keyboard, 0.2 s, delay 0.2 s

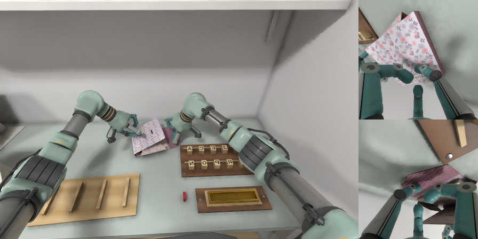R -26 550 586, -36 89 26, -87 -23 -44, 9, tips 0 0 146, 17 10 109, -16 10 109. L -183 516 553, 54 82 20, -77 58 -29, 10, tips 0 -1 146, 16 -9 109, -16 -10 108. Base. Camera 565, 0 62 79, 100 0 0

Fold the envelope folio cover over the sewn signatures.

R> z9 L> d4 f5 w2 e1 thumb 0 1 0
